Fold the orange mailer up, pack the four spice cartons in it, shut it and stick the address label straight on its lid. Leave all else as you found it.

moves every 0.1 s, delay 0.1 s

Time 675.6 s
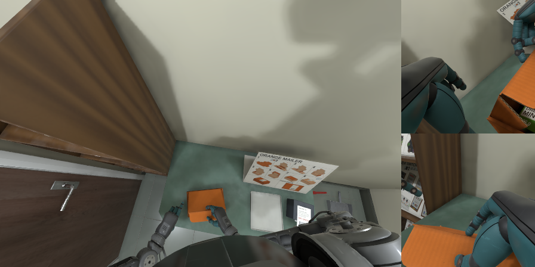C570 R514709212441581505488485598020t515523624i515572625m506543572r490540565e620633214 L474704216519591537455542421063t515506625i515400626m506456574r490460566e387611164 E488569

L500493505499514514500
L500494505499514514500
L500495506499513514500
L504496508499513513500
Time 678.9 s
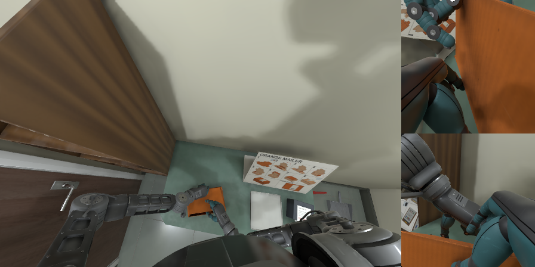C570 R514716219439576524488461591033t516512624i515577626m506543574r490540566e614637214 L503733243496595531401501484063t514506623i514401626m506456574r490460566e410630225 E488569

R500515492509500501500t498508499e480511495 Li501500499
R500514493506501501500t498508499 Lt504499501
R499509496t498508499r500499500 Li501499499
Rt498509499 Lt505498501
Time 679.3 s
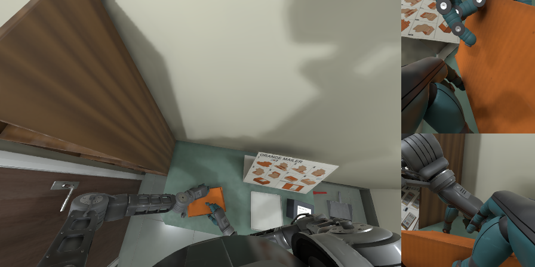C570 R514721215438571533489451586031t515514624i515577626m506543574r490541566e607641211 L503732243496595531401501484064t514507624i515402625m506456574r490460566e410630226 E488569

hold
hold
R501506493501503497500t500508500i500502500 Lt505497500
R502511486501505495500
R502510484496505495500r501498500 Li500500501
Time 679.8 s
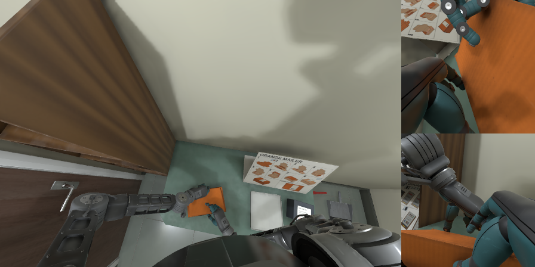C570 R514722215440572534489450586031t514514624i515578626m506543574r490541567e605641209 L503732244496595531401501484063t515506624i515401625m506456574r490460566e410630226 E488569

R502505488491503496500r501498499
R502501493487501496500t500504499 Lt502499501
R501498494483501498500t500499500r500500499 Lt501500501
R500496496481501499500t501494500 Lt500500501
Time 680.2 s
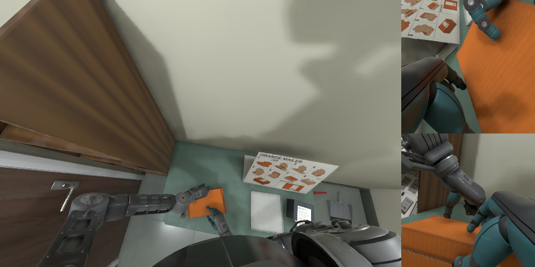C570 R515725209447580528490461592025t514521624i515579626m506543574r491539566e606641205 L503732243496595530401501484062t518505624i515401626m506456574r490460566e410630226 E488569

R500497498481500498500r499501500e517492509
R501499499481499498500t500496500 Lt500499500
R501501500481500498500t500498500i500497500
R500502500481500498500 Lt499500499
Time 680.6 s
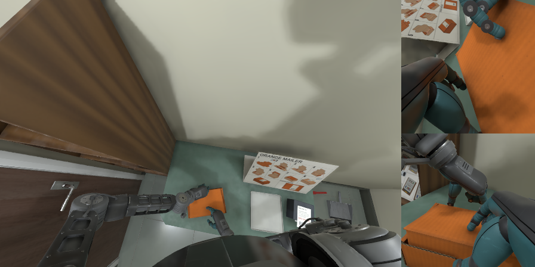C570 R515724207449586505490488599032t515516624i515582626m506543574r490540566e613637209 L503733243496595531401501484062t517505625i515401626m506456574r490460566e410630225 E488569

R500503501481500498500i500495499 Lt498501499
R500507502481500498500
R500509501482500499500i499495500 Lt499501500
R500507500489499499500
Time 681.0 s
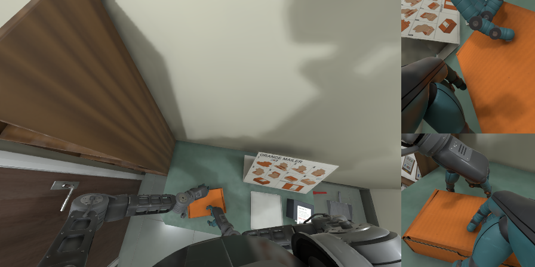C570 R516725207452586481490516598031t515515624i516579625m506543574r490540566e617635212 L503733243496595531401501484062t516505624i515401626m506456574r490460566e410630225 E488569

Ri499499500
R500501499499500500500
Ri500501500
hold
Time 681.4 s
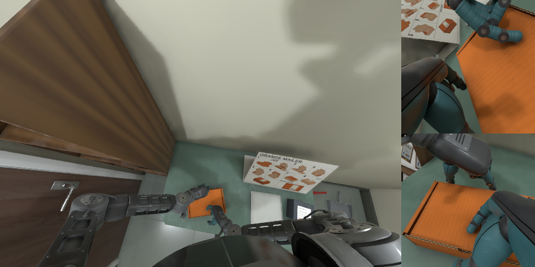C570 R515727207452584472489526596030t515515624i515577625m506543574r490540566e617635215 L503733243496595531401501484062t515506624i515401626m506456574r490460566e410630225 E488569

R500498500 L500498500
R502482500501500500500i500502500e507495504 L499489501
R503465500504500500500 L496478502500499499500
R506466499510499501500 L492474499499496497500
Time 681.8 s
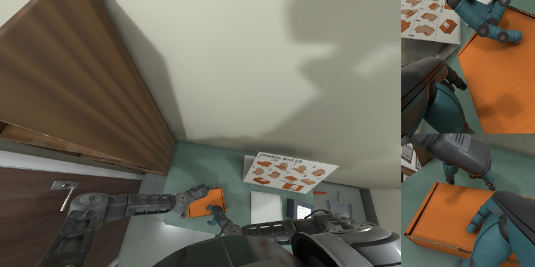C570 R516724206452584473490525596031t515515624i515578625m506543574r490540566e619634215 L503731243496595531401501484062t515506624i515401626m506456574r490460566e410629226 E488569

R508476496515498502500 L488475492498494496500
R509482495518497503500 L487476488498493496500
R510484497519497503500 L487476489498493496500
R511485497519497503500 L486477489499494495500
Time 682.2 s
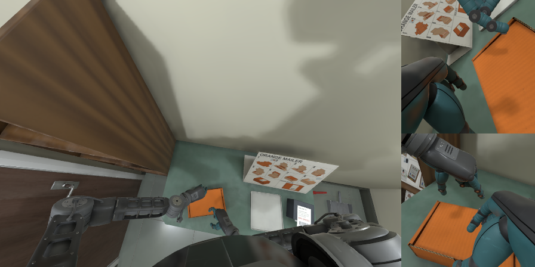C570 R519712206451586488486506599031t515515624i515579625m506543574r490540566e624630213 L499720241499596528403506477062t515506624i515401626m506456574r490460566e401624223 E488569

R511486496519497503500 L486477488499494495500e477490474
R511486496519497503500 L486477487498494496500
R511486497519498503500 L486477488498493496500
R511486497519498502500 L486477489499493495500
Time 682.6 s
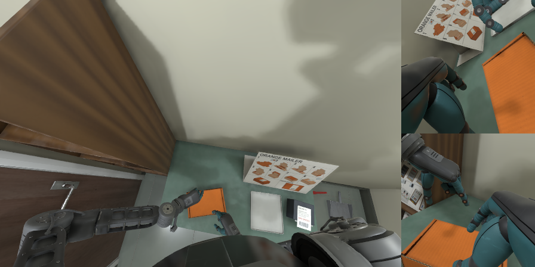C570 R524706206447584509482478596031t515515624i515579625m506543574r490540566e626628211 L493709235503596526406512467062t515506624i515401626m506456574r490460566e391619213 E488569

R510486496519497502500e499500500 L486477488499494495500
R510487496518497503500 L486476488498494496500
R511487498518497503500 L487476488498493496500
R511487496518497502500 L487477488499493496500
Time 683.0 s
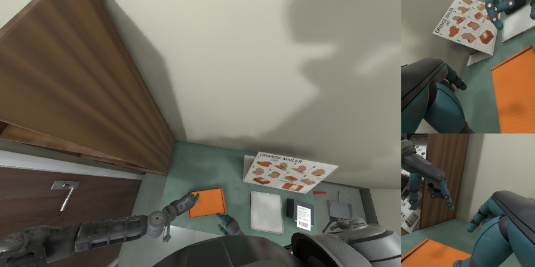C570 R528699205443577530480452585031t515515624i515579625m506543574r490540566e626627210 L487699230507597525411517458062t515506624i515401626m506456574r490460566e383612203 E488569

R512487497519498502500 L486477488499494496500
R511487498519498503500 L486477489498494495500
R510488498517497503500 L487478489498494495500
R506493498511498502500 L492487493
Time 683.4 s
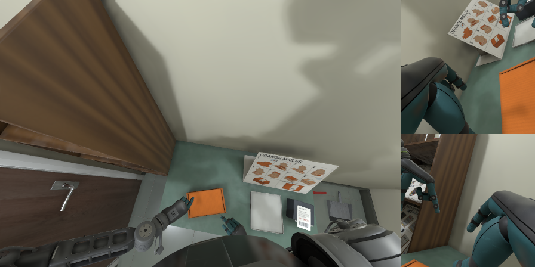C570 R533693205439564547479430568031t515515624i515579625m506543574r490540566e626627209 L481689225511597523416521449062t515506624i515401626m506456574r490460566e377604193 E488569

L497496498
L500500500
L500500500500499500500
hold
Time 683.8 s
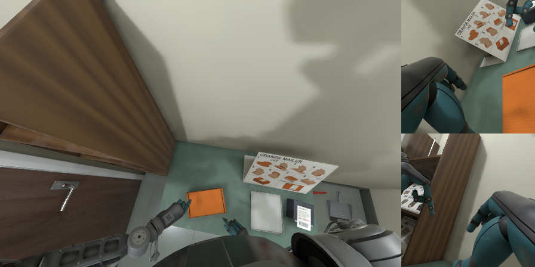C570 R534691204437558552479423561031t515515624i515579625m506543574r490540566e626628209 L480686223512597523418523447062t515506624i515401626m506456574r490460566e375600189 E488569

hold
hold
Rt500497501i501504501m500500504
Rt500489501i503513501m499505522
Rt500480500i505520500m498522541
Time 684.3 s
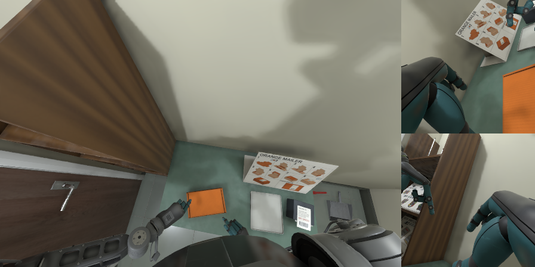C570 R534691204437558552479423561035t515512625i516582626m506543578r490540566e626628209 L480686223512597523419523446062t515506624i515401626m506456574r490460566e375600189 E488569

Rt500478498i506518499m498554543
Ri506511499m499552525
Ri504507498m502538506
Rm502516499
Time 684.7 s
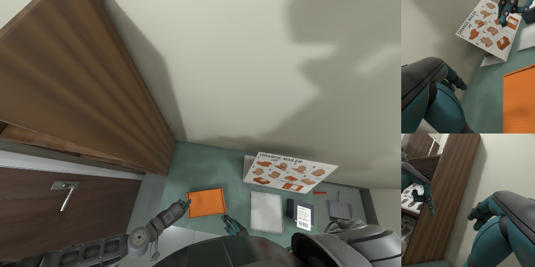C570 R534691204437558552479423561096t515489623i523604625m504596626r490540566e626628209 L479686223512597523419523446062t515506624i515401626m506456574r490460566e375600189 E488569

Rm502507500
Ri500503499
hold
hold
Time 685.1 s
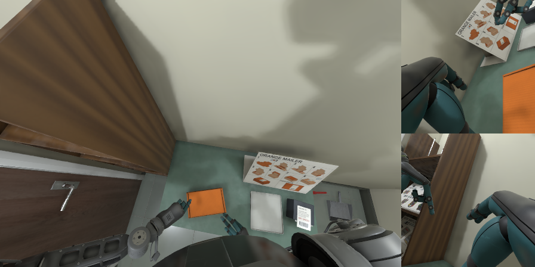C570 R534691204437558552479423561096t515488623i524603625m506607625r490540566e626628209 L479686223512597523419523446062t515506624i515401626m506456574r490460566e375600189 E488569

Lt500501500i500499500m500500505r500500501
Lt500503500i502497500m499499521r500502514
Lt500505499i504495499m498478542r498490540
Lt500505499i505495499m498445543r497453553
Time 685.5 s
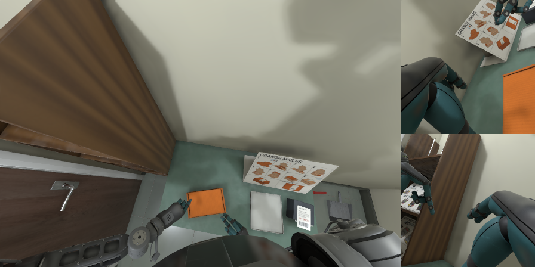C570 R534691204437558552479423561096t515488623i524604625m506607625r490540566e626628209 L479686223512597523419523446066t515508624i517399625m506457590r490462576e375600189 E488569

Lm499448526r496436538
Lm500463506r500454513
Lm500484500r501476499
Lr501490498
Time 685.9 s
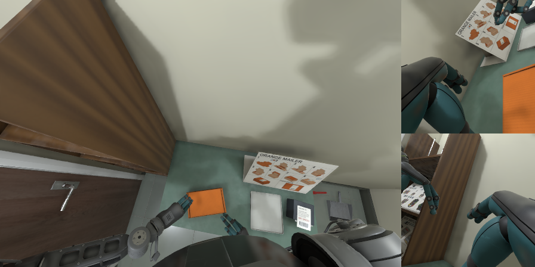C570 R534691204437558552479423561096t515488623i524604625m506607625r490540566e626628209 L479686223512597523419523446096t515512623i521395624m504399625r487402623e375600189 E488569

Lm500497500
Rt500505501i500494501m500494500 Lt500490501i500505501m500506499r500505499
Rt500511501i500488501m500488500 Lt500484501i500512501m500511500r500511500
Rt500515501i500490500m500488500 Lt500485501i500511500m500512500r500512500
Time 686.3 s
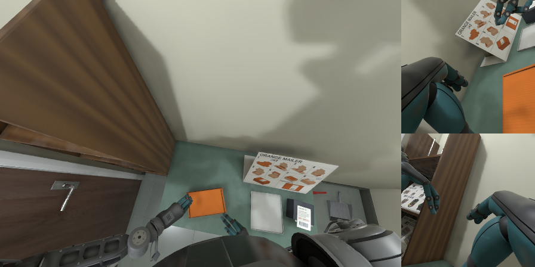C570 R534691204437558552479423561094t515492624i523599626m506603625r490540566e626628209 L479686223512597523419523446092t515506624i521399626m504398625r488399622e375600189 E488569

Rt500512500i500495498m500488500 Lt500488500i500508499m500512500r500512500
Rt500511500i500493499m500488500 Lt500487500i500509499m500512500r500512500
Rt500512500i500489500m500488500 Lt500487500i500512500m500512500r500512500
Rt500512500i500488500m500488500 Lt500488500i500512500m500512500r500512500
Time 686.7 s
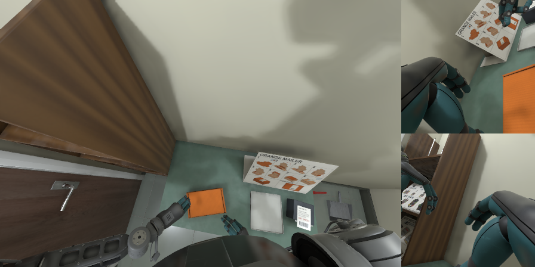C570 R534691204437558552479423561064t515508624i523588625m506586625r490540566e626628209 L479686223512597523419523446059t515488624i521414625m504414625r488415622e375600189 E488569

Rt500511500i500488500m500488500 Lt500490500i500512500m500512500r500512500
Rt500509500i500489500m500493500 Lt500491500i500512500m500512500r500512500
Rt500502500i500495500m500495500 Lt500492500i500512500m500511500r500511500
Rt500503500i500496500m500497500 Lt500499500i500502500m500501500r500505500
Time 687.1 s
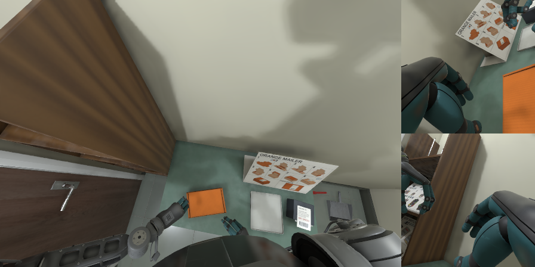C570 R534691204437558552479423561037t515521625i523572626m506573625r490540566e626628209 L479686223512597523419523446031t515475625i521430625m504430625r488430622e375600189 E488569

Rt500502499 Lt500493498i500504499m500502499r500503500
Rt501508499i500495499m500496499r500501498 Lt500499500i500502500m500501500
Rt500502500i500498500m500498500r500501500 Lt500494498i500505499m500504499
Rt500499500i500501500m500501500r500500501 Lt501491498i500506499m500504499
